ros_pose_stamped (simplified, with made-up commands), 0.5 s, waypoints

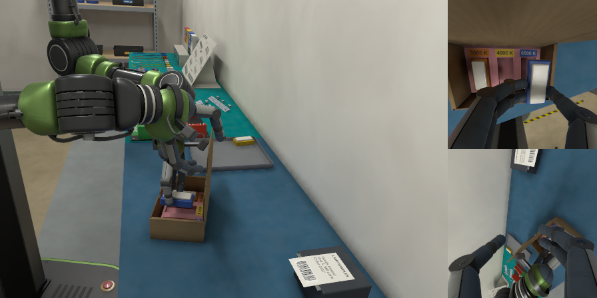R 500 -141 257, 51 43 -74, -57 -48 -67, 54, tips 0 -36 145, 12 35 146, -12 35 146. L 421 -37 89, 10 -16 -98, -6 -99 15, 30, tips 0 47 146, 12 0 142, -12 1 142. Base. Camera 551 -701 543, -3 89 -45, 100 7 7
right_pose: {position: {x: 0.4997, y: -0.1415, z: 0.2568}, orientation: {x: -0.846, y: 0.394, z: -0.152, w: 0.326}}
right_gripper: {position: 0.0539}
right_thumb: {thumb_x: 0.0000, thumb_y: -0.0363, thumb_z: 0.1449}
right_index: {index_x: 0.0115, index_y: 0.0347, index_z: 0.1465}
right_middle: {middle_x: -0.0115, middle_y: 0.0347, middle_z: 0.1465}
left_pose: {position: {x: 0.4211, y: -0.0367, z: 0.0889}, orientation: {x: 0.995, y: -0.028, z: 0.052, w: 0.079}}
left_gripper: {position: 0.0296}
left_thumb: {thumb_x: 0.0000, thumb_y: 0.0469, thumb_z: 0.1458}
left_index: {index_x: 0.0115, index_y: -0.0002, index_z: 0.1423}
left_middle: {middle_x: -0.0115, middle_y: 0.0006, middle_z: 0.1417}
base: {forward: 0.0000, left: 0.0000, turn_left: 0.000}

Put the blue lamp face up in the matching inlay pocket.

right_pose: {position: {x: 0.5000, y: -0.1416, z: 0.2567}, orientation: {x: -0.846, y: 0.394, z: -0.153, w: 0.326}}
right_gripper: {position: 0.0545}
right_thumb: {thumb_x: 0.0000, thumb_y: -0.0366, thumb_z: 0.1450}
right_index: {index_x: 0.0115, index_y: 0.0352, index_z: 0.1465}
right_middle: {middle_x: -0.0115, middle_y: 0.0352, middle_z: 0.1465}
left_pose: {position: {x: 0.4215, y: -0.0394, z: 0.0336}, orientation: {x: 0.995, y: -0.006, z: 0.063, w: 0.072}}
left_gripper: {position: 0.0146}
left_thumb: {thumb_x: 0.0000, thumb_y: 0.0383, thumb_z: 0.1458}
left_index: {index_x: 0.0115, index_y: 0.0053, index_z: 0.1395}
left_middle: {middle_x: -0.0115, middle_y: 0.0038, middle_z: 0.1399}
